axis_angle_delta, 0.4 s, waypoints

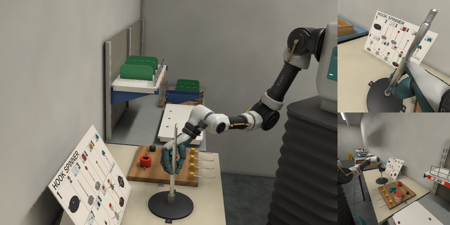R 494 -316 126, 19 31 -93, 85 -53 0, 6, tips 15 37 124, 25 56 125, 6 60 125, -9 40 58, -21 41 53. Base. Camera 1223 508 764, -60 -72 -35, -78 62 6

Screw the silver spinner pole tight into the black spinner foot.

position: -0.1 -0.1 0.0; rotation: -0.01 0.01 -1.00 43.8; gripper: 0.0; thumb: 0.3 1.9 -0.7; index: -0.3 -1.0 -0.5; middle: -0.1 -1.2 -0.6; ring: 0.0 0.1 -0.2; little: -0.1 0.1 -0.2
base: 0.0 0.0 0.0
